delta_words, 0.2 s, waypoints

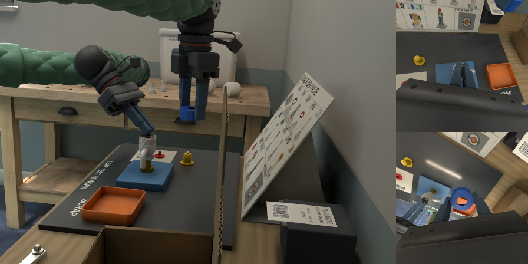R -2 184 839, 0 100 0, 52 0 -85, 50. L -106 258 958, 68 66 -32, -42 0 -91, 5. Base. Camera 396, 1 26 96, 100 -5 0

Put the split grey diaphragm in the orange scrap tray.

R right 0 close 10 L left 1 up 17 near 3 open 1 B500500500
